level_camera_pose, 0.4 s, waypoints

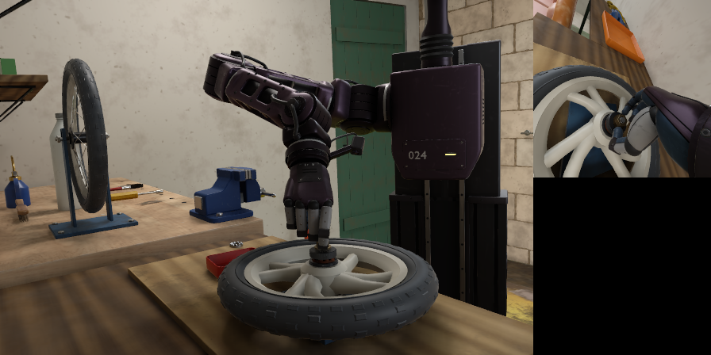R 64 172 571, 0 100 1, -9 1 -100, 14, tips 14 21 90, 15 58 92, 6 37 61, -9 34 54, -18 33 48. Base. Camera 278, -1 12 99, 100 6 0
R516543393500600501491501400014t500500500i500500500m500500500r500500500l500500500 B500500500

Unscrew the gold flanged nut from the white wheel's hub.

R516543393500600500419500442014m500500501r500500501l500500501
